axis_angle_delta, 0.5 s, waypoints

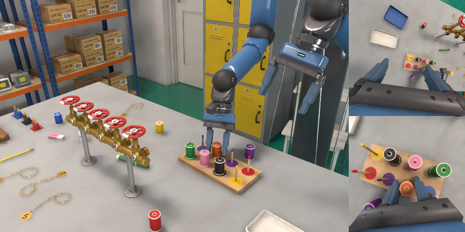R 500 -194 42, 43 11 -90, 25 -97 1, 40. L 559 3 288, 35 -24 -90, -17 -97 19, 94. Base. Camera 1250 163 606, -73 -50 -47, -55 84 -4

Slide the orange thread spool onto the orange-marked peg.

right position: 0.0 0.0 3.2; gripper: 4.4
left position: 0.0 -0.1 0.0
base: 0.0 0.0 0.0
